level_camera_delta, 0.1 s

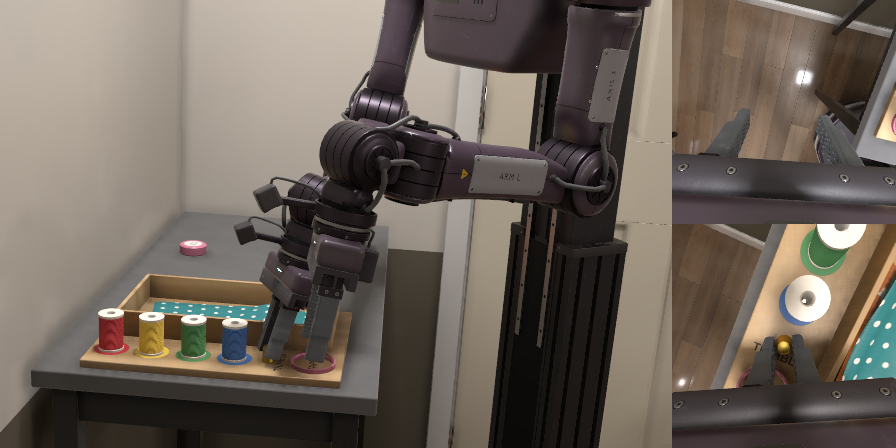R -62 489 1179, -27 96 -12, -40 0 92, 17. L -2 385 958, -18 98 -9, -7 8 99, 70. Base. Camera 522, 1 26 97, 100 -6 0

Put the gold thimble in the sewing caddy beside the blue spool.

R499501500500500500512 L500500500 B500500500
